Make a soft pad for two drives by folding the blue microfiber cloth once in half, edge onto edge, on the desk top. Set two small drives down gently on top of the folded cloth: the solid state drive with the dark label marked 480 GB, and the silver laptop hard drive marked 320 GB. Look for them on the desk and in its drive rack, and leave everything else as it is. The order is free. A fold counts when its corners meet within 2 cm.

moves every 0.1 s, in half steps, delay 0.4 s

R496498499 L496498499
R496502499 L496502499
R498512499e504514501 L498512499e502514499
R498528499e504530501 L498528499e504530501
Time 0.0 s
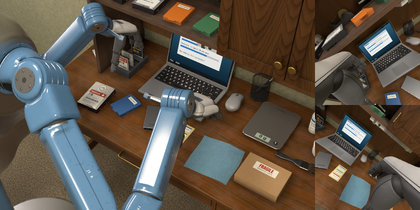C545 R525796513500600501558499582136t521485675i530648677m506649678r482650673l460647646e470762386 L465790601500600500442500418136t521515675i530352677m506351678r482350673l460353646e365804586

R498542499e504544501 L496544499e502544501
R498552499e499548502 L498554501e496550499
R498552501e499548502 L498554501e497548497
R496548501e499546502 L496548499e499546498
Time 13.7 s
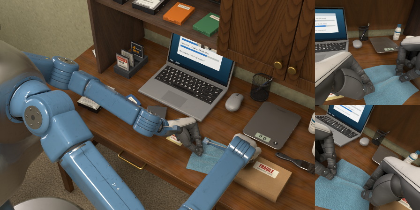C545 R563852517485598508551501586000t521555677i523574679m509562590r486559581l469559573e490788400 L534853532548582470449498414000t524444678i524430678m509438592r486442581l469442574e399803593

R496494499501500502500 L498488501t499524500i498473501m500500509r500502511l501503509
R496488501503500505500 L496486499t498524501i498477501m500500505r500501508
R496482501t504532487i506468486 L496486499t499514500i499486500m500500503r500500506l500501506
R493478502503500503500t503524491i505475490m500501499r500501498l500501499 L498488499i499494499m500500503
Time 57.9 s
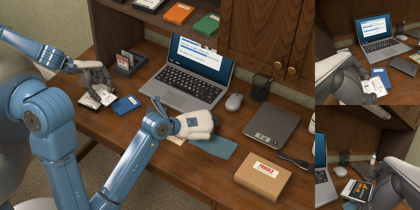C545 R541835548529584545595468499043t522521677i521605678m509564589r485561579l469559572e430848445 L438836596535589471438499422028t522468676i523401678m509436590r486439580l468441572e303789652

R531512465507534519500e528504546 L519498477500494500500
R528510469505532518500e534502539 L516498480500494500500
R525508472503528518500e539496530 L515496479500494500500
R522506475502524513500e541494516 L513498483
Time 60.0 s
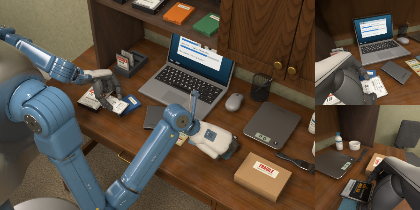C545 R557842531524588540585500448043t521521677i521605678m509564589r485561579l469559572e443848458 L450836585538589476448499414028t522468676i523401678m509436590r486439580l468441572e325799646

R497510497t503528496
hold
R498496499
hold
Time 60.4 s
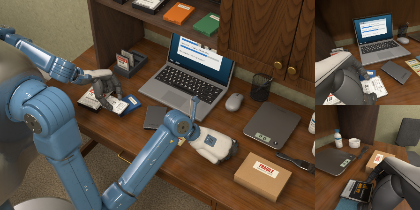C545 R557848531525588541586500448043t520521676i522605678m509564589r485561579l469559572e439849456 L450836585538589476448499414028t522468676i523401678m509436590r486439580l468441572e325799646

hold
hold
R498498499
R498502499
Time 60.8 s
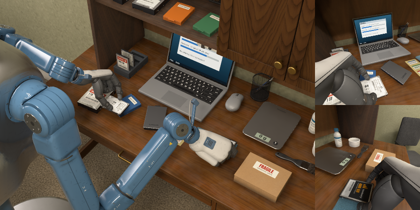C545 R557850531525587541585500448043t520521677i522605678m509564589r485561579l469559572e438849455 L450836585538589476448499414028t522468676i523401678m509436590r486439580l468441572e325799646

R498506499t504529495
R496508499e501500496
R496508499e501500496
R496508499t502530495i503472494e501500498
R498496499
hold
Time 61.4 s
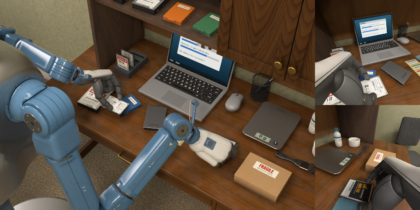C545 R557851531525587541585500448043t520521677i522605678m509564589r485561579l469559572e437849455 L450836585538589476448499414028t522468676i523401678m509436590r486439580l468441572e325799646

hold
hold
hold
hold
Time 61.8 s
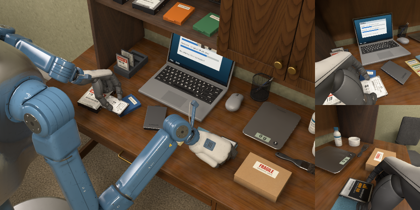C545 R557852530525587541585500448043t522521677i522605678m509564589r485561579l469559572e437849454 L449836585538589476448499414028t522468676i523401678m509436590r486439580l468441572e325799646

hold
Rt501525496i502477495m500499502r500500502l501499501
Rt501511499i501493499m500499507r501496504l500500504
Rt500497500i500509500m500496512r500498507l501497509
Rt500494500i500512500m500500511r500498511l501498506
Rt500493500i500512500m500500509r500499509
Ri500506500r500499506l500500502
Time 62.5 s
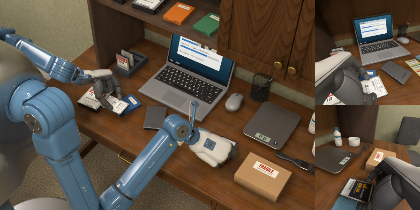C545 R557852531525587541585500448043t521521677i522605678m509564589r485561580l469559573e437849454 L450836585538589476448499414028t522468676i523401678m509436590r486439580l468441572e325799646

Rt500498500i500501500l500500502
Rl500500502
Rl501500502
Rt500501500
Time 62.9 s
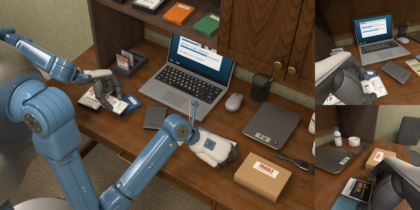C545 R557852531525587541585500448052t521516677i522617678m509562603r486557591l469557580e437849454 L450836585538589476448499414028t522468676i523401678m509436590r486439580l468441572e325799646

Rl501499501
Rl500499501
hold
R498492499 L503498497
R498478499l501500501 L524498488
R499460496 L546498478
R506444485 L567498472e577508479
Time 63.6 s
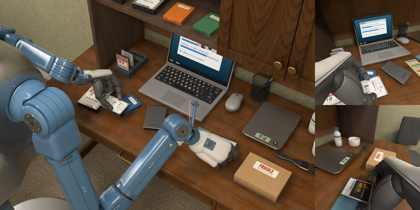C545 R557852531525587541585500448054t521515677i522618678m509562605r486557594l469556584e437849454 L450836585538589476448499414028t522468676i523401678m509436590r486439580l468441572e325799646

R516438467 L576498468e584506477
R530444442 L581498466e588504472
R540452420 L580498463e584506469
R544460407 L579498465e581504466
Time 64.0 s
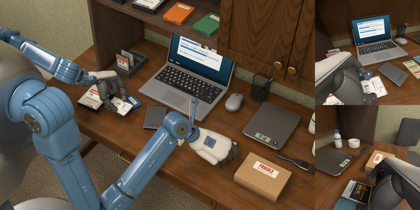C545 R557847530526587541585500448054t521515677i522618678m509562605r486557594l470556585e439849455 L456836582538589476448499414028t522468676i523401678m509436590r486439580l468441572e331801645

R545460405 L579498465e577504465
R544460407 L579498467e576502462
R544462407 L579498467e574500461
R546462407 L579498467e573498459
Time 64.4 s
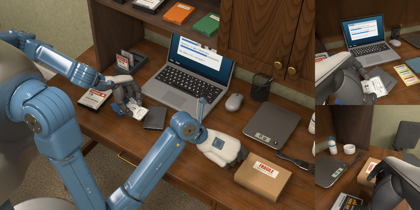C545 R564837518525587541585500448054t521515677i522618678m509562605r486557594l470556585e445847451 L472837575538589476448499414028t522468676i523401678m509436590r486439580l468441572e348802639

R546462409 L581498466e571496457
R539464418 L581500466e568494453
R534468427 L581502468e566492453
R528472440 L578502469e565492450
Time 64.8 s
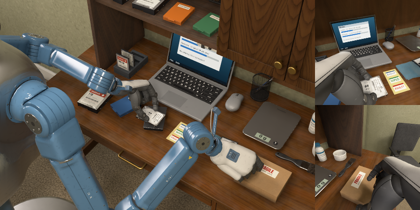C545 R573830499525588542586500448054t521515677i522618678m509562605r486557594l470556585e452843442 L489837569538589476448498414028t522468676i523401678m509436590r486439580l468441572e363802632

R520478454 L578502469e563492448
R509486476 L580504470e562490445
L581504468e561488443
L580506470e559488440
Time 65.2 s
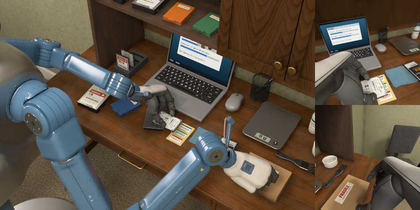C545 R582824483525588542586500448054t521515677i522618678m509562605r486557594l470556585e457838434 L506838562537589476448498415028t522468676i523401678m509436590r486439580l468441572e377801623

L578504469e558486438
L571504471e551486440
L562502475e543486446
L549502481501500496500e536488455
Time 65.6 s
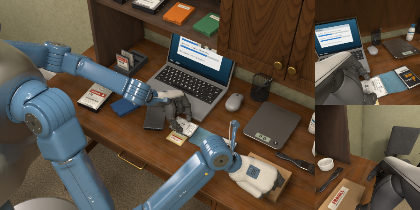C545 R584822479525588541586500448054t521515677i522618678m509562605r486557594l470556585e459836432 L522840555537589476448498415028t522468676i523401678m509436590r486439580l468441572e390798613

L535500487
L517498492
hold
hold
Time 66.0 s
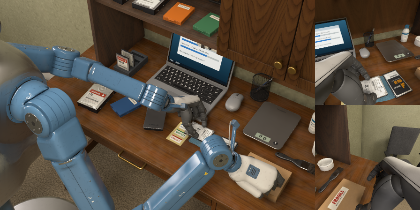C545 R584822479525588541585500448054t521515677i522618678m509562605r486557594l470556585e459836432 L536842550537590476448498415028t522468676i523401678m509436590r486439580l468441572e401795601

L498496501
hold
L498500499
L498510499500498500500
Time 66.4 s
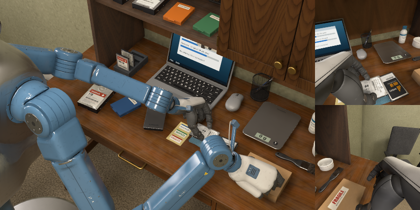C545 R584822479525588541585500448054t521515677i522618678m509562605r486557594l470556585e459837432 L540842549538589476448499415028t522468676i523401678m509436590r486439580l468441572e404794597

L498520501500496500500
L498526501500494500500
L498522501
L498510501
L498500501500498500500
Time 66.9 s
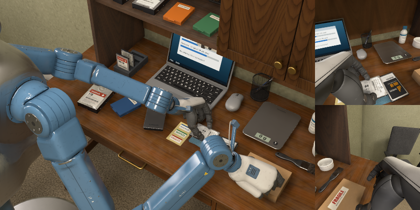C545 R584822479525588541585500448054t521515677i522618678m509562605r486557594l470556585e459837432 L540843549539589476448499414028t522468676i523401678m509436590r486439580l468441572e404795597

hold
hold
hold
L496500501
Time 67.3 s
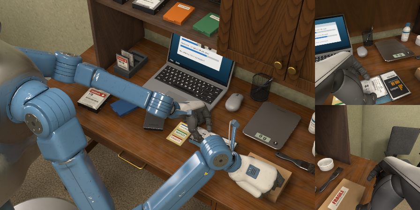C545 R584822479525588541585500448054t521515677i522618678m509562605r486557594l470556585e459837432 L541847549539589477450499413028t522468676i523401678m509436590r486439580l468441572e403797595

L496504501501500498500
L496508501
L496508501
L496508501e502498499
L496508501
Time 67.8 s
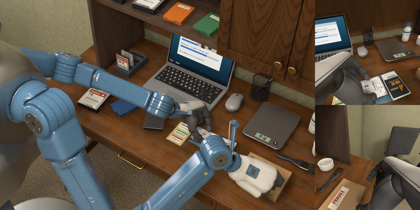C545 R584822479525588541585500448054t521515677i522618678m509562605r486557594l470556585e459837432 L541847549539589477451499413028t522468676i523401678m509436590r486439580l468441572e403797594

L498506499
L498506499
L496496499
hold
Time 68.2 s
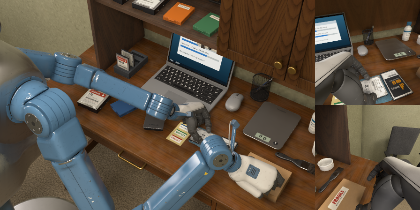C545 R584822479525588541585500448054t521515677i522618678m509562605r486557594l470556585e459837432 L540850549540589477451500413028t522468676i523401678m509436590r486439580l468441572e403798595

hold
hold
L498496499
hold
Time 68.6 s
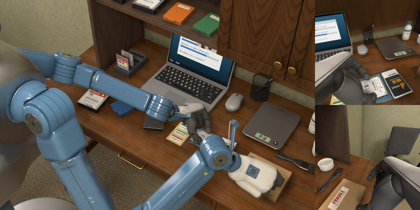C545 R584822479525588541585500448054t521515677i522618678m509562605r486557594l470556585e459837432 L540851549540589477451500413028t522468676i523401678m509436590r486439580l468441572e402798595

L498498499m500500499r500499499
Lt501481495i501518495m500501501r500500501l501501501
Lt500495499i499504499m500501507r500500505l501501502
Lt500508500i499490500m499500511r500502508l502504508
Lt499512500i499486500m499499511r500503511l501502507
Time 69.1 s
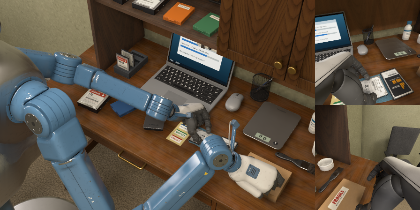C545 R584822479525588541585500448054t521515677i522618678m509562605r486557594l470556585e459837432 L540851549540589477451500413028t522468676i523401678m509436589r486439580l468441572e403798595

Lt499514500i499485500m500500508
Lt499510500i499494500m500502506r500502505l500500502
Lt500502500i500499500l500500502
Lt500499500r500500502l500500502
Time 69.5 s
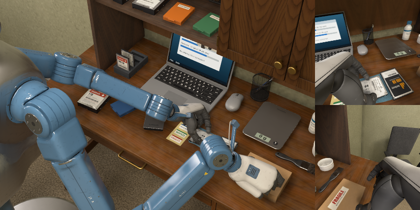C545 R584822479525588541585500448054t521515677i522618678m509562605r486557594l470556585e459837432 L540851549540589477451500413032t522470676i522397678m509437598r486440586l470444578e403798595

Lt500497500l501500503
hold
hold
Ll500500501
hold
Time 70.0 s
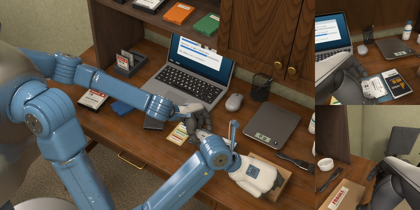C545 R584822479525588541585500448054t521515677i522618678m509562605r486557594l470556585e459837432 L540851549540589477451500413046t521480676i521387678m509438606r486443594l469444582e403798595

L498496499
L498494499
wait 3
L496482499
L496464499
L487444500
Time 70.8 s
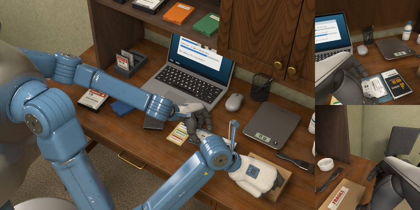C545 R584822479525588541585500448054t521515677i522618678m509562605r486557594l470556585e459837432 L540850549540589477451500413045t521479676i521387678m509438606r486443594l469444585e403798595

L473438500e504464535
L447440503e495456559
L426446503e481470563
L411456505499502502500e466494557
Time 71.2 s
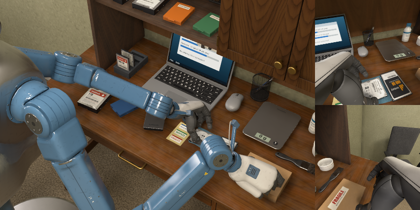C545 R584822479525588541585500448054t521515677i522618678m509562605r486557594l470556585e459837432 L540846549540589478451500413045t521479676i521387678m509438606r486443594l469444585e403797595

L408458502e462502549
L407460504e463502547
L407460504e464502544
L407458504e465502542
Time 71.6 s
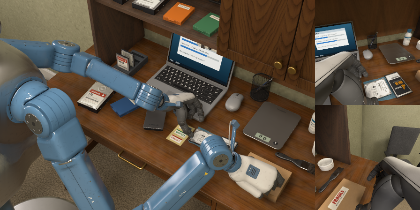C545 R584822479525588541585500448054t521515677i522618678m509562605r486557594l470556585e459837432 L529835550541589478452500412045t521479676i521387678m509438606r486443594l470444585e401792605

L409458504e466500538
L414462502e473484540
L422466502e482460545
L435470502e488460540
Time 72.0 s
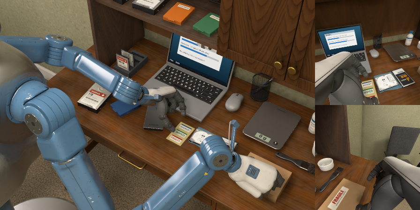C545 R584822479525588541585500448054t521515677i522618678m509562605r486557594l470556585e459837432 L511827551541589478451500413045t521479676i521387678m509438606r486443594l470444585e392792616

L447476503e490476526
L466488500
hold
hold
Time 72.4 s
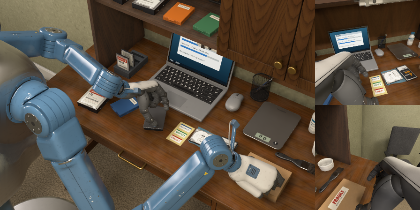C545 R584822479525588541585500448054t521515677i522618678m509562605r486557594l470556585e459837432 L495820551541588477451500413045t521479676i521387678m509438606r486443594l470444585e386790624

hold
hold
hold
hold
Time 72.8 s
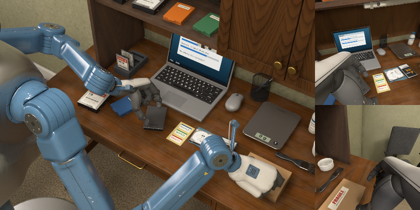C545 R584822479525588541585500448054t521515677i522618678m509562605r486557594l470556585e459837432 L490818551540589477451500413045t521479676i521387678m509438606r486443594l470444585e384787628

hold
hold
hold
hold
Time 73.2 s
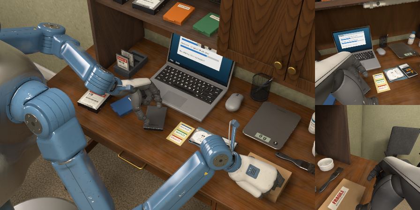C545 R584822479525588541585500448054t521515677i522618678m509562605r486557594l470556585e459837432 L490818551539589477451500413045t521479676i521387678m509438606r486443594l470444585e384787628

hold
hold
hold
hold
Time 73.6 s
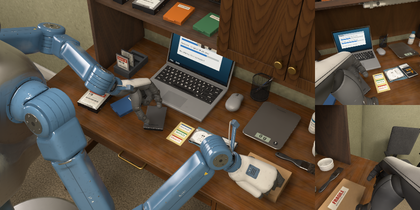C545 R584822479525588541585500448054t521515677i522618678m509562605r486557594l470556585e459837432 L490818551539589477451500413045t521479676i521387678m509438606r486443594l470444585e384787628

done
